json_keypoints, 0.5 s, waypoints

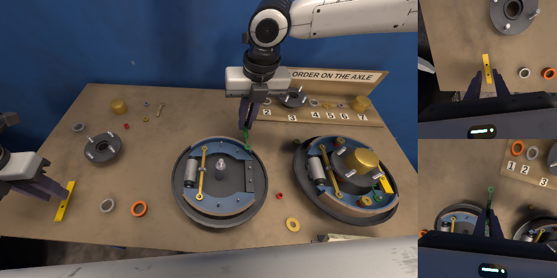R 462 -130 121, 1 0 -100, -6 -100 0, 10. L 324 375 50, 0 0 -100, 2 -100 0, 32. Base. Head -4 54. Camera 143 -5 506, 58 -4 -81, -7 -100 0
{"right": {"points": [460.5, -129.5, 240.8, 463.1, -115.0, 120.8, 461.4, -144.7, 120.9]}, "left": {"points": [324.6, 375.0, 169.8, 324.5, 348.8, 49.9, 323.7, 400.7, 49.8]}, "base": [0.0, 0.0, 0.000], "head": [-0.074, 0.947]}

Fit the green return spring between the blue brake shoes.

{"right": {"points": [352.1, -98.4, 239.8, 353.4, -88.6, 119.8, 350.7, -108.5, 119.9]}, "left": {"points": [324.5, 375.0, 170.1, 324.6, 348.8, 50.1, 323.7, 400.8, 50.1]}}
